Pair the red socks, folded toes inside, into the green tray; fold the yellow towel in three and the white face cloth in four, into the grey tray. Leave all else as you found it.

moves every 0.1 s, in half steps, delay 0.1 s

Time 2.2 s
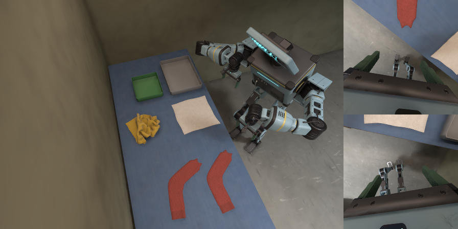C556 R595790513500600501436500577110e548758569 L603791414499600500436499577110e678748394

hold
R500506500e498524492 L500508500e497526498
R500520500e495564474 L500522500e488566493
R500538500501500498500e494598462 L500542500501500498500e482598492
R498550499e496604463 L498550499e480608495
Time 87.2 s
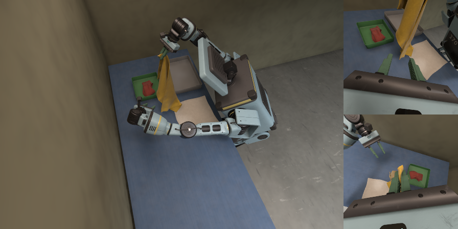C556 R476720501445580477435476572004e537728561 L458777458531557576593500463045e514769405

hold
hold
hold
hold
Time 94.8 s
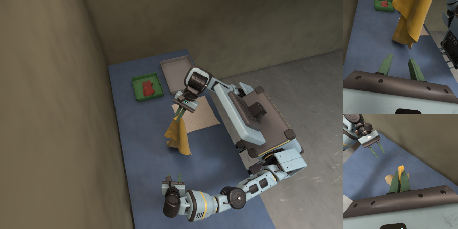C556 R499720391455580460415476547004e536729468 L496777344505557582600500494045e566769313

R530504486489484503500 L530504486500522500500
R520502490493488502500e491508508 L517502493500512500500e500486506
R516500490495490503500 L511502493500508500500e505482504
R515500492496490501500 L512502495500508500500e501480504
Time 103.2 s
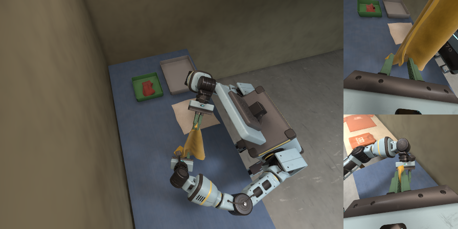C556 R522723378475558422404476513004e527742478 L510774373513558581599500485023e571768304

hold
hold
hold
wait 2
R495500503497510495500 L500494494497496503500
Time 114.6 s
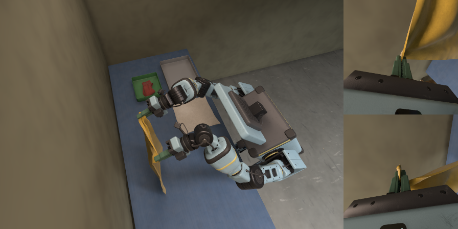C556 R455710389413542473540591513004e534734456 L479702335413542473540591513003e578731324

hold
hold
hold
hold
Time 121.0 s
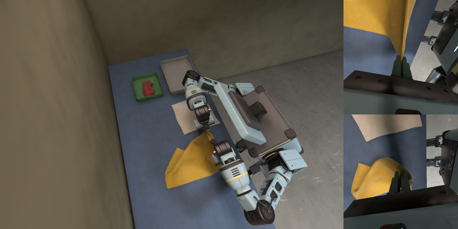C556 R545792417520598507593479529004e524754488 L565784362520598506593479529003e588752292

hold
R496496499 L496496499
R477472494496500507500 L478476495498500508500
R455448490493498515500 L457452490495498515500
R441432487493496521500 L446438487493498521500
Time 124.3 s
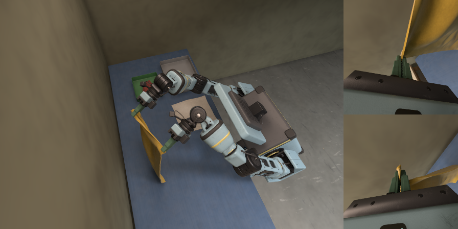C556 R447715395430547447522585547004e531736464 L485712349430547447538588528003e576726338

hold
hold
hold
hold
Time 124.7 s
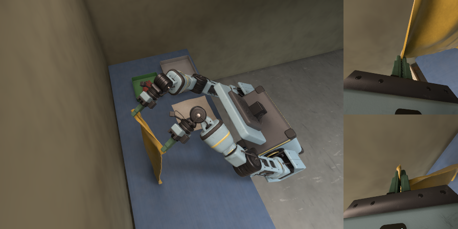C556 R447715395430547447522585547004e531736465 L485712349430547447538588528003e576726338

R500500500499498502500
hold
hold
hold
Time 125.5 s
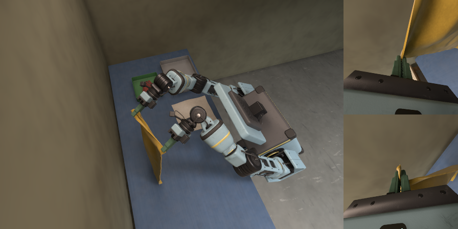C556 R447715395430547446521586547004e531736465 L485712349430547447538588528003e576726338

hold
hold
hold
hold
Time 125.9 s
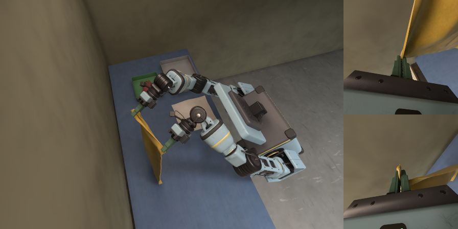C556 R447715395430547447521586547004e531736465 L485712349430547447538588528003e576726338

hold
hold
hold
hold
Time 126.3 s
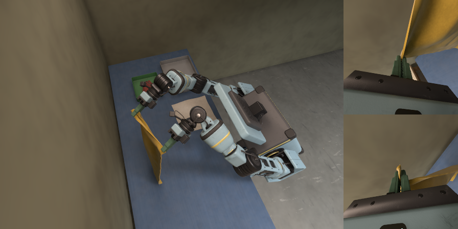C556 R447715395430547446521586547004e531736465 L485712349430547447538588528003e576726338

hold
hold
hold
hold
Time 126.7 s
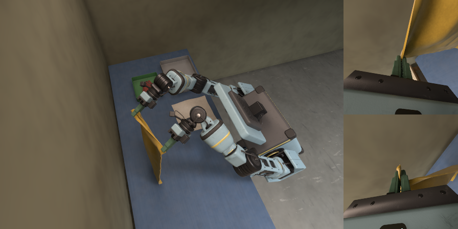C556 R447715395430547446521586547004e531736465 L485712349430547447538588528003e576726338

hold
hold
hold
hold
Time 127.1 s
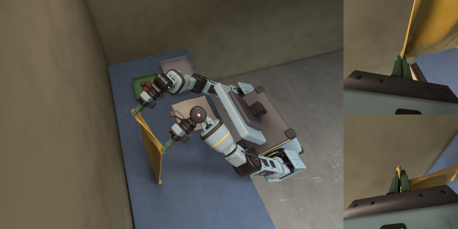C556 R447715395430547446521586547004e531736465 L485712349430547447538588528003e576726338

hold
hold
hold
hold
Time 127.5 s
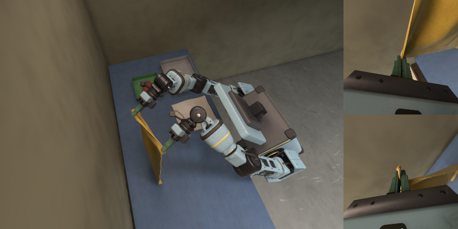C556 R447715395430547446521586547004e531736465 L485712349430547447538588528003e576726338

hold
hold
hold
R502496492 L502494492
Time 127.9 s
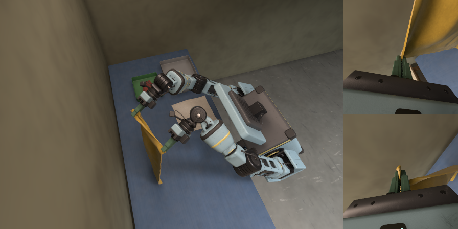C556 R447715395430547447521586547004e531736465 L485712349430547447538588528003e576726338

R506494483 L506490483
R507494477 L507488479
R506494477 L507490479
R505494478 L506490481
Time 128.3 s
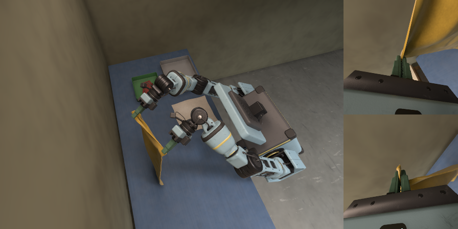C556 R448714391430547446521586547004e532736462 L486710346430547447538588528003e577726337

R504494480 L506490481
R505496478 L507490479
R505498478 L508490482
R506508481501500498500 L511496487502500501500
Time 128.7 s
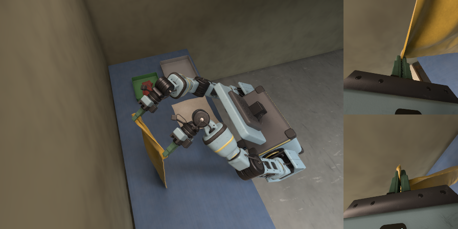C556 R449713386430547446521586547004e534734456 L488708341430547447538588528003e579725333

R507518483503500497500 L511504491503500499500
R508530490503500497500 L511512497503500497500
R508538494504500495500 L513516504504500495500
R512540502504502493500 L518520510504500493500
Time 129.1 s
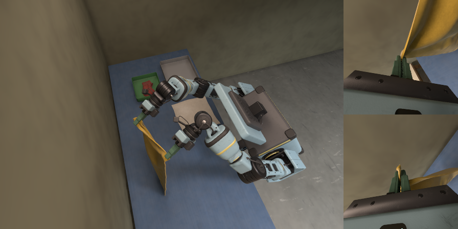C556 R450718384431550448524584549004e533735456 L490710340430549448539587530003e580725331

R523536507504502493500 L524522510505502491500
R541530515503506490500 L537522510508504490500
R559522525504512487500 L548524515508508490500
R572516532505514485500 L553524517508510488500
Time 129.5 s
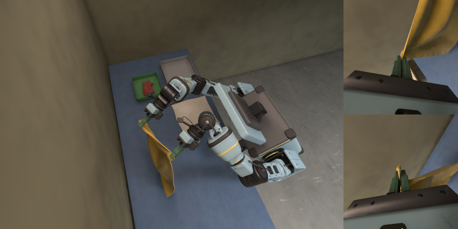C556 R457725386432555451531581549004e530738464 L496714343433556452545583532003e581726326

R574516532506514483500 L556522516511510487500e522500465
R573516534506516481500 L554522515511510485500
R576518533507516477500 L553522517511510480500
R579520534509516471500 L553526517514512475500
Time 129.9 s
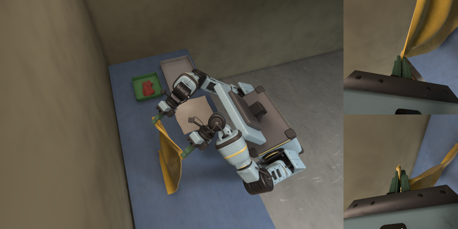C556 R473729393434565461545575548004e530736474 L508719346435565461556576534003e585726318

R583522535511516468500e515476511 L555526518516512471500
R585522536513518466500 L555526518516512471500
R587524537513518466500 L555526518516512470500e510498489
R586528534511518466500 L555530518516510470500e519492487
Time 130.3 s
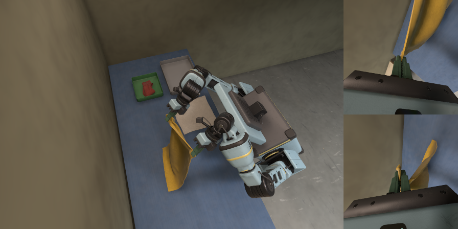C556 R490734400446580474566559546004e533732477 L520725350447580474572560535003e586728315

R582530533511518466500 L556532520516510470500e523488487
R581532530514516464500 L556536520515510467500e523490487
R577536529512516464500 L555538518515510467500e519494487
R575540527512516464500 L555540518513510466500e515500486
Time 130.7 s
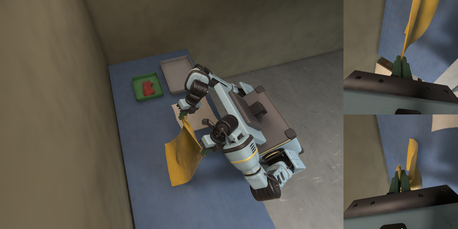C556 R508741407464592486583538540004e534731479 L532732353465593486586537534003e590726312

R572538525511516466500 L553540517512508468500e509504486
R564532523510514470500 L547536517511508472500e506504487
R553526519509512473500 L538530512510506476500e504506489
R530516512506508483500 L523516507507504485500
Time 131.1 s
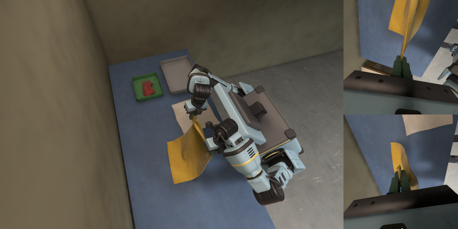C556 R522749412485599496594516532004e533733481 L543740357485599495594515530003e593726308

R510506503
L500500500
hold
hold
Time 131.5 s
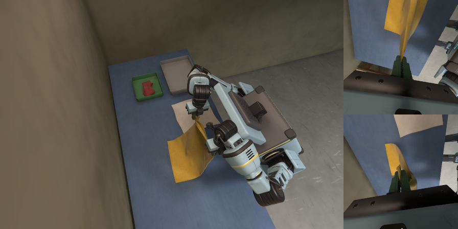C556 R524750413489599497595511530004e532734481 L545742357490599497595511530003e593727307

hold
hold
hold
hold
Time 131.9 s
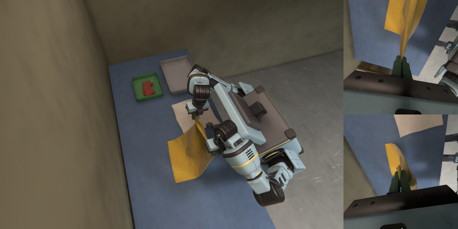C556 R524750413489599497595511530004e532734481 L545742357489599497595511530003e593727307

L500500500501500498500
hold
hold
hold
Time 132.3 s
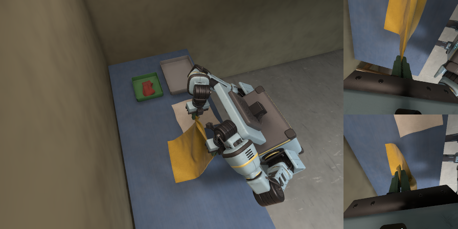C556 R524750413489599497595511530004e532734481 L545742357490599497595510530003e593727308

hold
hold
hold
hold
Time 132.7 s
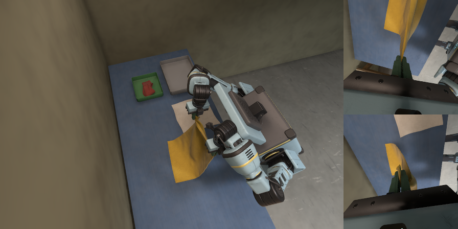C556 R524750413489599497595511530004e532734481 L545742357490599497595510530003e593727308

hold
hold
hold
hold
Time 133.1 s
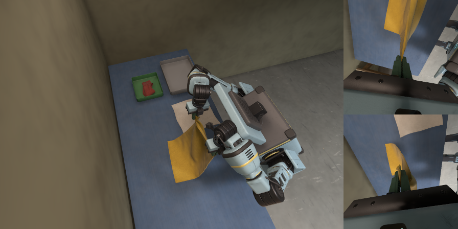C556 R524750413489599497595511530004e532734481 L545742357490599497595510530003e593727308

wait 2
R497500497499500497500 L499500497 B498501498
R493500496 L495500496 B496502496
R490500493501498498500 L494500494500498500500 B494504493
R484498491502496501500 L492500493500496500500 B493505491
R481500488500496500500 L488500490500494500500 B491506489
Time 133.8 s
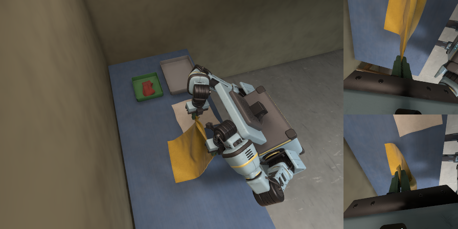C556 R524750413490599497595510529004e536734480 L545742357490599497595510529003e593727308

R477500485500494500500 L486500490 B489507488
R475500484500494500500 L486500490498496499500e501496504 B488508487
R475498485500494500500 L487500488500494500500e503494503 B488508486
R473500484500496500500 L485500488500494500500 B487508485
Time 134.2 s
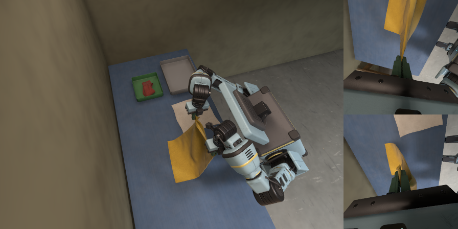C556 R524750412490599497595510530004e543735479 L545742357490599497595511529003e594727309

R471502484500496500500 L482500489500494500500 B487508484
R473502485500494500500 L484500490500494500500 B488508485
R475500484500494500500 L486500489500494500500 B488508486
R477500485500496498500 L486500489500494500500 B489508487
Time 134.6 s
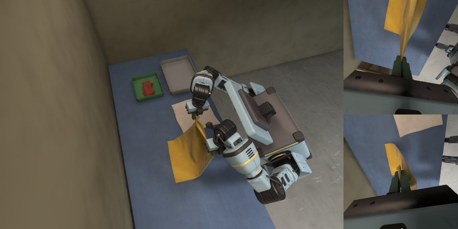C556 R524750413490599497595511530004e549735478 L545742358490599497595511529003e594727310

R480500488500496500500 L490500492500496500500 B490507489
R483500492500496500500 L489500492500496500500 B492505491
R487500493 L491500494e502496502 B494504493
R491500496 L494500499e504494503 B496502495
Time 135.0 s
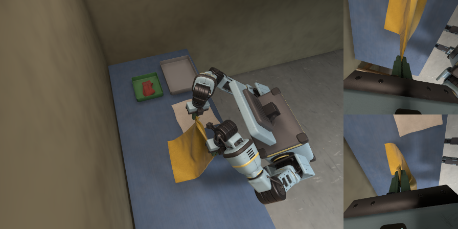C556 R525750413490599497595510530004e557735474 L545742357490599497595511530003e595727310

R494500497500500500500 B498501497
R498500500 L498500500
hold
hold
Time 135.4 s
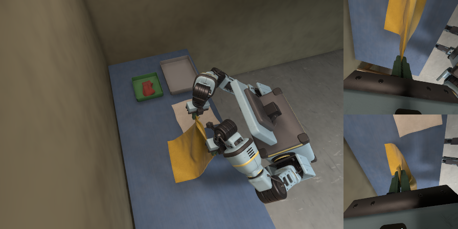C556 R524750413490599497595511529004e558735474 L545742358490599497595511529003e595727310

hold
hold
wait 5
R521520508501504496500 L515520507501504496500
R542540518501510492500e498508544 L530542514501510492500
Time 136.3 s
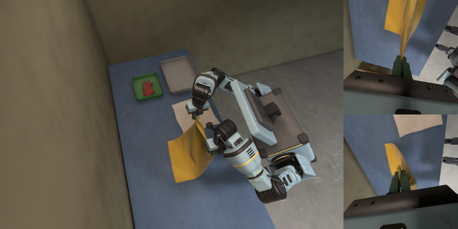C556 R525750413490599497595510529004e557736476 L545742358490599497595511529003e595727309

R553550522502512490500e503504553 L538552517502512490500
R557552522502512488500e501510551 L542554518504512489500
R559556523504514489500 L544556516504512489500
R557558520504512489500 L544558514504512489500
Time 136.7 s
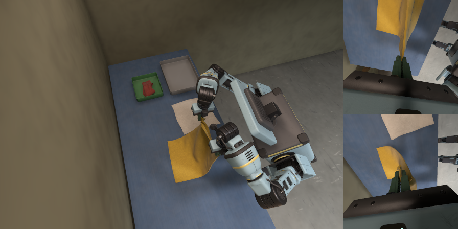C556 R536761417496600499598504521004e557738487 L553754361496600499598504521003e595732303

R558558518502508486500 L546558516502508486500
R558558518503504484500 L546558514502504486500e501518482
R556560518503502484500 L548560515503502484500
R556560516503500484500 L549558513503500484500
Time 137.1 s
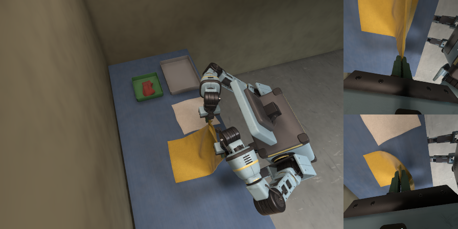C556 R549774421505600501599495516004e556744494 L563766364505600501599495516003e595737299

R556560514503500484500e496524524 L549560513503500482500
R554558514503500484500 L549558511503500484500
R549554511503500484500 L545552510502500486500
R541544509502500486500 L537544509504500489500
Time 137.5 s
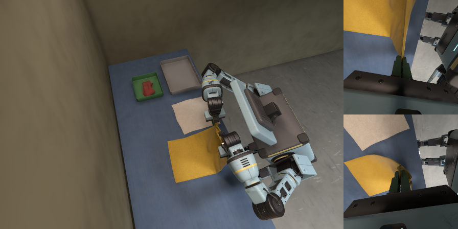C556 R559785424515599503598485516004e555748498 L572778366515599502598485516003e594741296

R525526507 L521526506503500492500e501508494
L508508501501500496500
hold
hold
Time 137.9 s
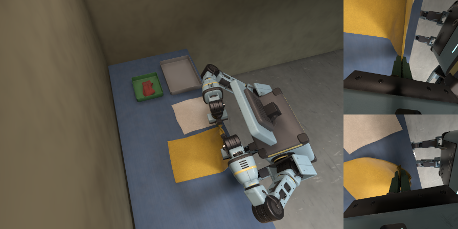C556 R565792425520598504597479516004e555751499 L577784367520598504597479516003e594743294

hold
L500500500
hold
hold
hold
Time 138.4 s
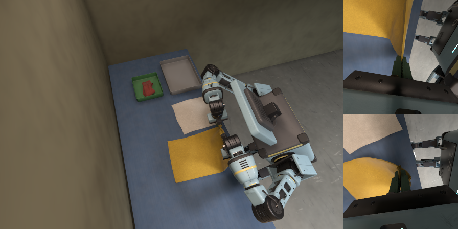C556 R565791425520598503597479516004e555751499 L577784367521598503597479516003e594743295

hold
R501530504500494502500 L505524507500498502500
R503560509497490504500 L508548512499498506500
R504576513497486504500e495534517 L509562516499496506500
R504576513497486506500 L511562516499496506500
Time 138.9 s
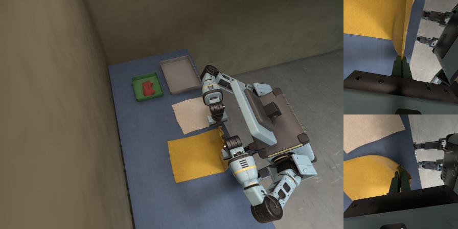C556 R566800426518598503596481521004e554755500 L579790369518598503597482517003e594745294

R504576513497484508500 L511562516499496506500
R500574512497484508500 L507560516499496506500e489510504
R484562507497480504500 L486550508499496504500
R468544498496476501500 L462536497499498504500
